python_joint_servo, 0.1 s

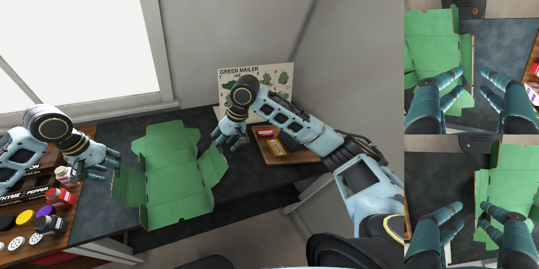R joints 52 47 -46 110 76 -104 -40, 453 -193 171, 0 14 -99, -1 99 14, 28, tips 19 -22 131, 19 22 131, -19 22 131, -19 -22 130. L joints 52 50 -47 111 77 -103 -38, 448 197 170, 1 -14 -99, -1 99 -14, 29, tips 19 23 131, 19 -23 131, -19 -22 131, -19 23 131. Torso joints 712. Base. Head -15 47. Camera 131 -21 612, 66 -18 -73, -26 -97 0
right.servo_j([0.913, 0.828, -0.807, 1.916, 1.318, -1.817, -0.697])
right.gripper.move(0.028)
right.move_thumb(0.019, -0.022, 0.131)
right.move_index(0.019, 0.022, 0.131)
right.move_middle(-0.019, 0.022, 0.131)
right.move_ring(-0.019, -0.022, 0.130)
left.servo_j([0.907, 0.865, -0.815, 1.945, 1.336, -1.792, -0.667])
left.gripper.move(0.029)
left.move_thumb(0.019, 0.023, 0.131)
left.move_index(0.019, -0.023, 0.131)
left.move_middle(-0.019, -0.022, 0.131)
left.move_ring(-0.019, 0.023, 0.131)
torso.move(0.712)
base.move(0.000, 0.000, 0.000)
head.move(-0.261, 0.820)

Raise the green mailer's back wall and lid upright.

right.servo_j([0.915, 0.824, -0.809, 1.914, 1.318, -1.821, -0.694])
right.gripper.move(0.032)
right.move_thumb(0.019, -0.026, 0.131)
right.move_index(0.019, 0.026, 0.131)
right.move_middle(-0.019, 0.026, 0.131)
right.move_ring(-0.019, -0.026, 0.131)
left.servo_j([0.912, 0.861, -0.818, 1.943, 1.332, -1.797, -0.664])
left.gripper.move(0.031)
left.move_thumb(0.019, 0.023, 0.130)
left.move_index(0.019, -0.024, 0.131)
left.move_middle(-0.019, -0.024, 0.131)
left.move_ring(-0.019, 0.024, 0.131)
